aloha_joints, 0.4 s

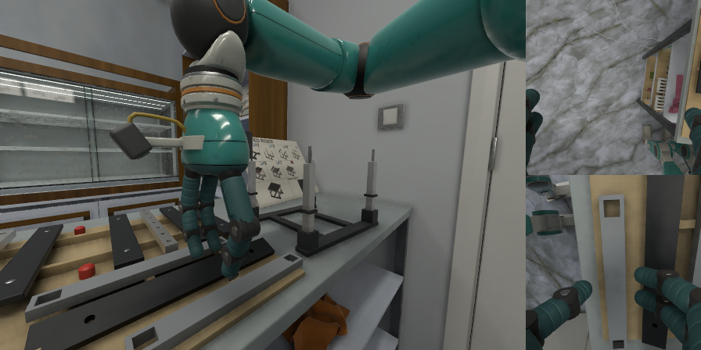R joints 101 74 -74 137 97 -84 90, 340 -170 78, 1 0 -100, 100 -7 1, 38, tips 0 -28 146, 12 27 146, -12 27 146. L joints 148 23 105 74 67 95 -155, 510 464 354, 26 0 -97, -1 -100 0, 126, tips 0 75 145, 12 -74 147, -12 -74 147. Torso joints 440. Base. Head -46 6. Camera 168 -66 182, 69 -71 -10, -72 -70 0
[2.578, 0.394, 1.833, 1.287, 1.165, 1.655, -2.705, 1.00, 0.000, 0.075, 0.145, 0.012, -0.074, 0.147, -0.012, -0.074, 0.147, 1.766, 1.283, -1.284, 2.388, 1.686, -1.465, 1.573, 0.30, 0.000, -0.028, 0.146, 0.012, 0.027, 0.146, -0.012, 0.027, 0.146, 0.440, 0.000, 0.000, 0.000, -0.800, 0.100]

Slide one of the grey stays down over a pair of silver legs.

[2.578, 0.394, 1.833, 1.287, 1.165, 1.655, -2.705, 1.00, 0.000, 0.075, 0.145, 0.012, -0.074, 0.147, -0.012, -0.074, 0.147, 1.721, 1.268, -1.309, 2.375, 1.637, -1.446, 1.563, 0.30, 0.000, -0.028, 0.146, 0.012, 0.027, 0.146, -0.012, 0.027, 0.146, 0.440, 0.000, 0.000, 0.000, -0.800, 0.102]
